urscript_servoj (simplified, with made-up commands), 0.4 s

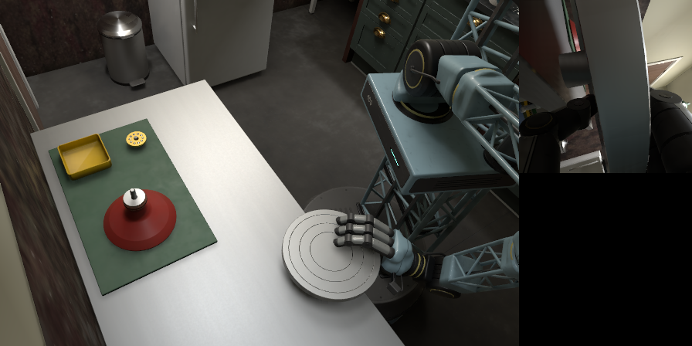R joints -87 69 1 127 114 -97 27, 316 285 45, 90 -39 21, -27 -10 96, 3, tips 0 -18 175, 30 3 176, 0 8 178, -30 13 179. Torso joints 527. Camera 649 718 892, -15 -59 -79, -99 14 8
servoj([-1.5247, 1.2123, 0.0244, 2.2217, 1.9899, -1.6901, 0.4797])
rq_move(250)
set_thumb([0.000, -0.018, 0.175])
set_index([0.030, 0.003, 0.176])
set_middle([0.000, 0.008, 0.178])
set_ring([-0.030, 0.013, 0.179])
set_torso([0.527])

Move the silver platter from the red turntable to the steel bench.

servoj([-1.5129, 1.2184, 0.0389, 2.2174, 1.9804, -1.6831, 0.4341])
rq_move(255)
set_thumb([0.000, 0.005, 0.165])
set_index([0.030, -0.002, 0.174])
set_middle([0.000, -0.001, 0.174])
set_ring([-0.030, -0.008, 0.169])
